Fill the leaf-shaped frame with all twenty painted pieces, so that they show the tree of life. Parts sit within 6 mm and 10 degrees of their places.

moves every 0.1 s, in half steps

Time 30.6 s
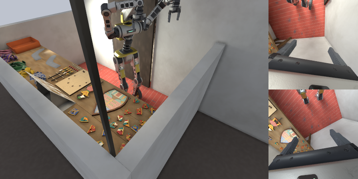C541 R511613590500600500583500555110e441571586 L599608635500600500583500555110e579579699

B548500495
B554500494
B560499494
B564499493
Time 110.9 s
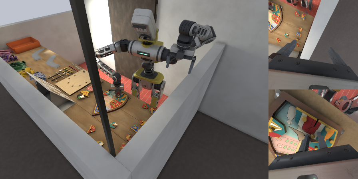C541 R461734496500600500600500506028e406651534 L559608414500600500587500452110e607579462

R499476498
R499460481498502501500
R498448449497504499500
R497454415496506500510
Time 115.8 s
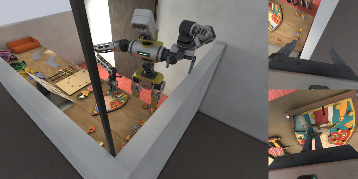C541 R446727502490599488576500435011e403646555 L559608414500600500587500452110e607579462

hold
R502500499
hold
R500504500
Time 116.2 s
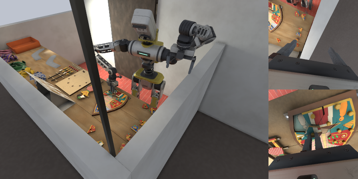C541 R446727502490599488576500435011e403646555 L559608414500600500587500452110e607579462

R497512499502500499500
R497520497
R497524499
R499524503e501506493
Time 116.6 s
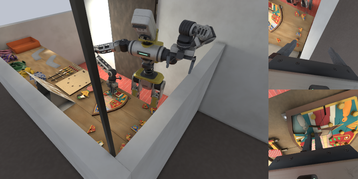C541 R445731502490599489576500435011e403648554 L559608414500600500587500452110e607579462

R502518506e501504493
R504512505
hold
R502502504
hold
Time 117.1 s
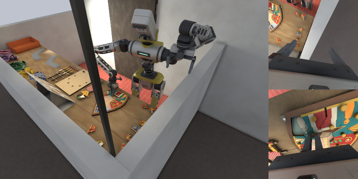C541 R446733502490599489576500435011e403648553 L559608414500600500587500452110e607580462

hold
R501502502500500500517
hold
R501502502
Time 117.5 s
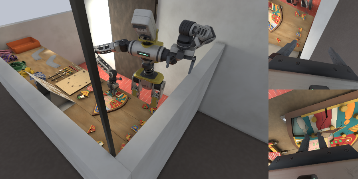C541 R446733503490599489576500435028e403649553 L559608414500600500587500452110e607580462

hold
R500494500
R500480500
R495464489
R487450460499498503500
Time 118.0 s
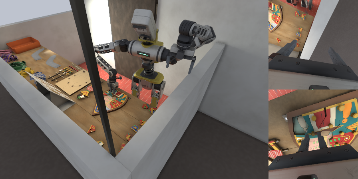C541 R446729502490599488576500435028e403647554 L559608414500600500587500452110e607580462

R477450429495494504518
R470468402493492505500
R464488387492494506500
R461498382492494506500e510492426
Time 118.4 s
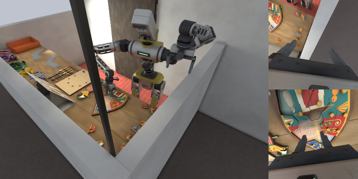C541 R440722483487598484579500439046e403644544 L559608414500600500587500452110e607580462

R461500382492492506500e515494427
R463498381492492506500
R463498381490492506500
R461498382490492506500
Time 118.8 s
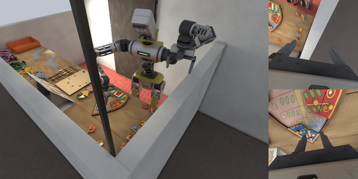C541 R432722457484596477582500443046e407644529 L559608414500600500587500452110e607579462

R461500382490492506500
R461502382492492506500
R461502382492492506500
R462502384490492506500
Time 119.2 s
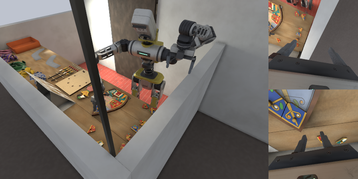C541 R423722432482594471585500448046e415646514 L559608414500600500587500452110e607579462

R464502387490492506500
R467502395492492506500
R472502412493494503500
R482504441494496502500
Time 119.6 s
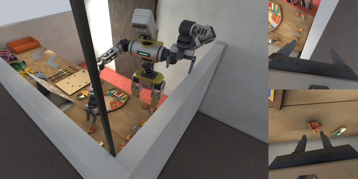C541 R417722410481591464588500453046e429651499 L559608414500600500587500452110e607579462

R488506466
R495508487497500503500
R497510497
hold
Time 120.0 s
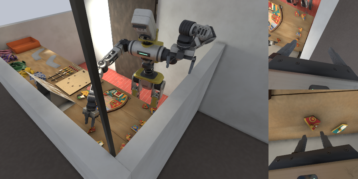C541 R415723406480590462588500453046e435653495 L559608414500600500587500452110e607579462

hold
hold
R515500509502504499492
R535500520503510497500
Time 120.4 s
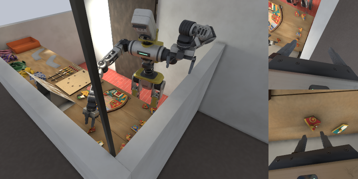C541 R416724406480591463588500452038e434653495 L559608414500600500587500452110e607579462

R566498538507518495500
R592498553510526494500
R608498561512532493500
R614498565511534491500
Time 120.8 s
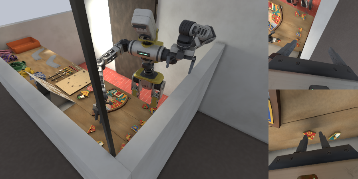C541 R433723416478593472578500438038e429649498 L559608414500600500587500452110e607579462

R617498566511536489500
R619500567511536489500
R621500566511534489500
R621500566508534488500
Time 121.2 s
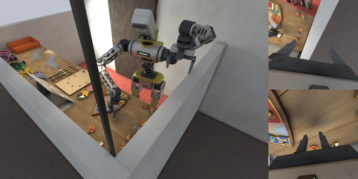C541 R458723430479596484560500420038e431649496 L559608414500600500587500452110e607579462

R618500565508536488500
R618502565508536488500
R620502564507534486500
R620500564506534484500
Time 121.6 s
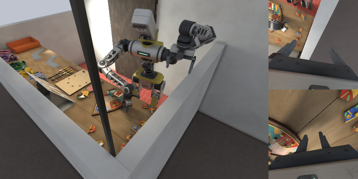C541 R484723444485599494538500407038e438652493 L559608414500600500587500452110e607579462

R620500563505534485500
R620502563504534488500
R620506563504534488500
R614514560503534486500
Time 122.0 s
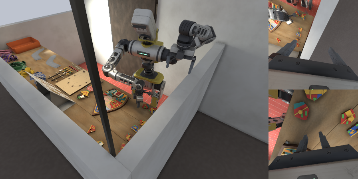C541 R509724458494600499514500401038e448658489 L559608414500600500587500452110e607579462

R591534546502528488500
R561550533501518491500
R530548515500510496500
R510536504
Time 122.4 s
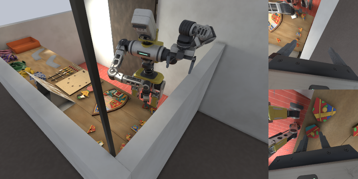C541 R523732465500600500499500400038e456666489 L559608414500600500587500452110e607579462

R502524499
R500516500
hold
hold
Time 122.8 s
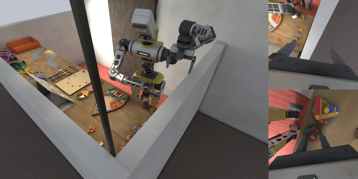C541 R524736465500600500498500400038e457668490 L559608414500600500587500452110e607579462

hold
R497500499500500500462
hold
R500500500
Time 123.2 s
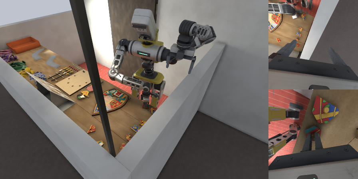C541 R523736465500600500498500400011e457668490 L559608414500600500587500452110e607579462

hold
R500490500
R498474501
R481454506500496500500
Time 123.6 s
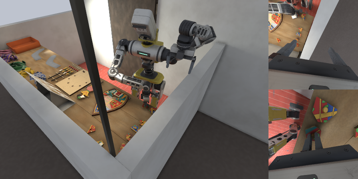C541 R523732465500600500499500400011e456667490 L559608414500600500587500452110e607579462

R449438517500490500500
R414444527500484500500
R391466535500478500500
R378488540500476500500
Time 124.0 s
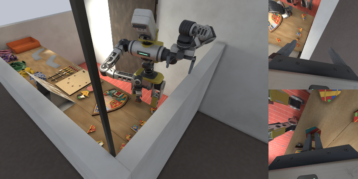C541 R504723471500600499512499401011e439659494 L559608414500600500587500452110e607579462

R374498542503476501500
R374500540503476501500
R374500540501476502500
R376500541501476502500
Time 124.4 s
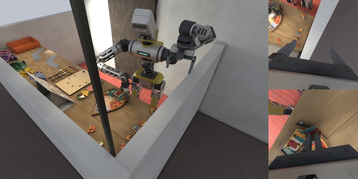C541 R477722480500600500529500404011e418653512 L559608414500600500587500452110e607579462

R376500541501476502500
R374502542500476500500
R374500542500476500500
R382502539501478502500
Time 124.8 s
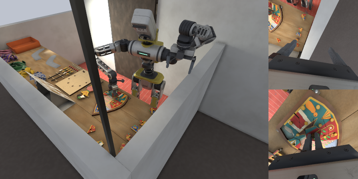C541 R451723489500600500545500411011e405646537 L559608414500600500587500452110e607579462

R395504533501480502500
R419510525501484502500
R452518516500490500500
R481520506
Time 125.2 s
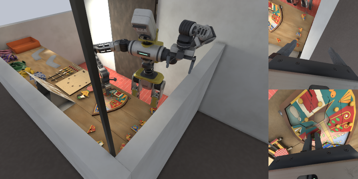C541 R436725494500600500554500416011e402644551 L559608414500600500587500452110e607579462

R494518500
R500512500
hold
hold
hold
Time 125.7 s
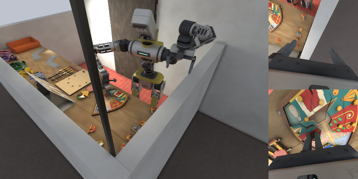C541 R436727494500600500554500416011e403645551 L559608414500600500587500452110e607579462

R500508500501498502500
R500516500
R500524500502498499500
R500526500
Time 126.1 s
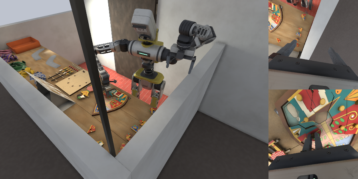C541 R436731494500600501555501417011e403646550 L559608414500600500587500452110e607579462

R502522504
R503514507
hold
hold
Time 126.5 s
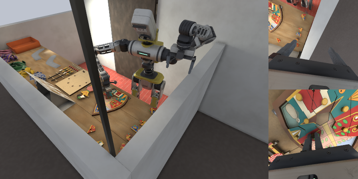C541 R436733494500600500555501416011e403647550 L559608414500600500587500452110e607579462

R503502503500500500517
hold
hold
hold
R499496498
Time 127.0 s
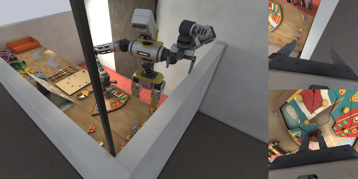C541 R437734495500600500555501416028e403647550 L559608414500600500587500452110e607579462

R499482498
R506464498500498500500e497480499
R537452485500488500500
R574448469500478500518
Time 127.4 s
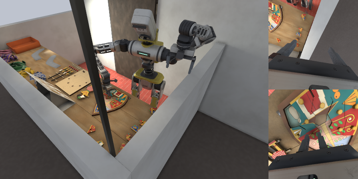C541 R440727493500600500558500418028e403644548 L559608415500600500587500452110e607579462

R604466458500468500500
R619488452500464500500
R624500450500462500500
R624500450500462500500e559518373
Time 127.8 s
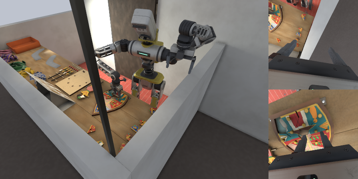C541 R463723484499600500576501435046e409648525 L559608414500600500587500452110e607579462

R622500451500462500500e570516382
R622500451499462498500e582512390
R624500450499464498500e591514401
R624500450499464498500
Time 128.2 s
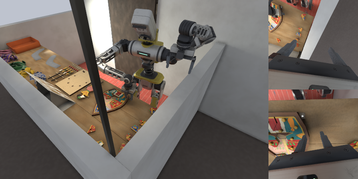C541 R490723473499600500591501459046e426651501 L559608414500600500587500452110e607579462

R624500450499462498500
R624502450499462498500
R624502450500462500500
R623502453500462500500
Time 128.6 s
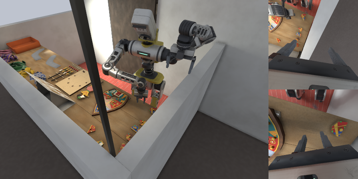C541 R516723462499600500599501485046e450653487 L559608414500600500587500452110e607579462

R615500454499464498500
R604500458499468498500
R576502468499476498500
R546502481497486499500e550516501
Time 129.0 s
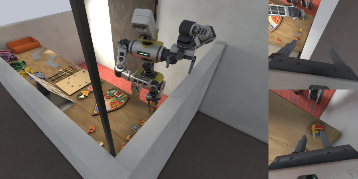C541 R538723454500600501600500508046e473654482 L559608414500600500587500452110e607579462

R520506490497494499500e521522504
R505510496e506516504
Re501508502
R500502500500500500500
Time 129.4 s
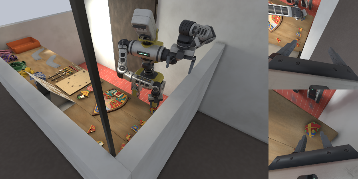C541 R540725453500600500599500511046e476657483 L559608414500600500587500452110e607579462

R500500500
hold
R499504498498500501500
R498518496488500498500
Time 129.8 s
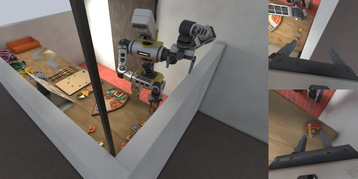C541 R540725453500600499599500511046e476657483 L559608414500600500587500452110e607579462

R498534496480500498486
R497542499480500498500
R499540498484500498500
R499532498
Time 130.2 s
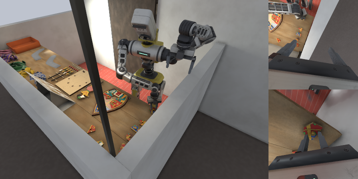C541 R540734452501599485599500511032e474660484 L559608414500600500587500452110e607579462

R500520500
hold
R500502500
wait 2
R500500500500500500468
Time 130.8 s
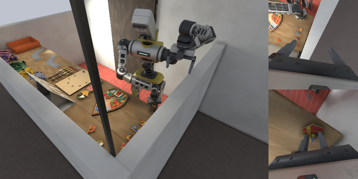C541 R540736452502599485599500511032e474661484 L559608414500600500587500452110e607579462

hold
hold
hold
R500490500
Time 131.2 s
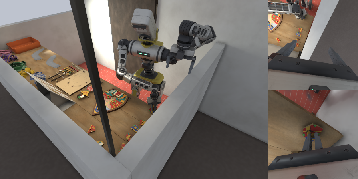C541 R540736452502599485599500511011e474661484 L559608414500600500587500452110e607579462

R500474500
R479454502500504500500
R447438507500510500500
R411444511500514500500
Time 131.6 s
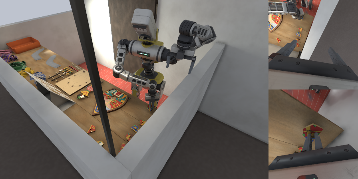C541 R533725453501599485600500507011e467656483 L559608414500600500587500452110e607579462

R387466515500518500500
R373488519502522499500e386490533
R369498518502522499500
R369500518501522502500
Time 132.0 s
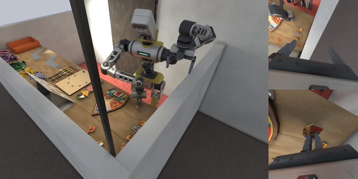C541 R506722457499599485600499492011e443653489 L559608414500600500587500452110e607580462

R369500518501522502500
R371502517501522502500
R369502518500522500500
R369500518500522500500
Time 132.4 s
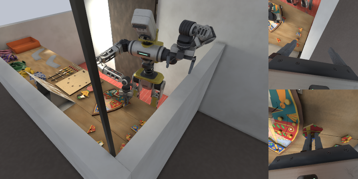C541 R478722460497599485597499475011e423649504 L559608414500600500587500452110e607579462

R369500518501522502500
R371500517501522502500
R371500517500522500500
R377502517500520500500
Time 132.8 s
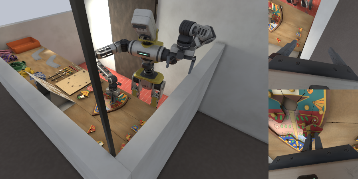C541 R450722464494599486592500460011e410646522 L559608414500600500587500452110e607579462

R390504516500518500500
R418508513501514502500
R455516506501508502500
R482522503
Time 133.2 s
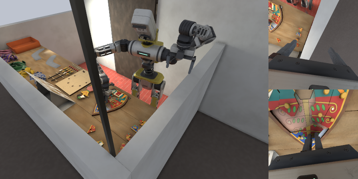C541 R436725466493599487588500453011e406645532 L559608414500600500587500452110e607579462

R494520500500502500500
R500512500
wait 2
R500500500
hold
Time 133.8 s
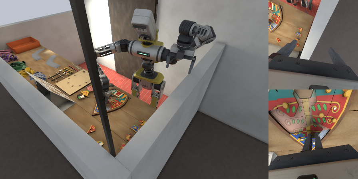C541 R435727467493599487588500452011e406646532 L559608414500600500587500452110e607579462

R500504500500498500500
R501512497
R501520497500498500500
R500526500
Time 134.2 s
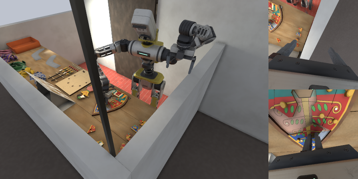C541 R436730466493599487588500453011e406647531 L559608414500600500587500452110e607579462

R498524501
R496518502
R494510500500498500500
hold
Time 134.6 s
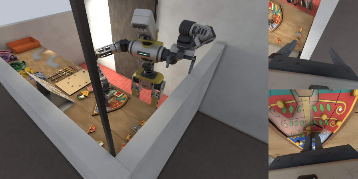C541 R435733466493599487589500454011e407649531 L559608414500600500587500452110e607579462

hold
hold
R500502500500502500517
hold
R500500500500500500500
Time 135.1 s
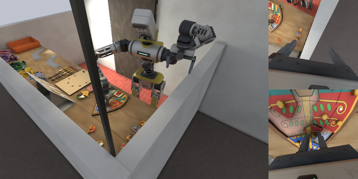C541 R435734466493599487588500453028e407649531 L559608414500600500587500452110e607579462

hold
R500490500
R500476500
R517458489500498500500
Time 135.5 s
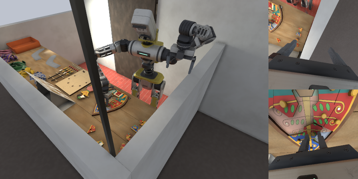C541 R435730466493599487589500454028e406648532 L559608414500600500587500452110e607579462

R547448472500496500500
R579454456500494500518
R598476444500492500500
R608494437502492499500e556508401
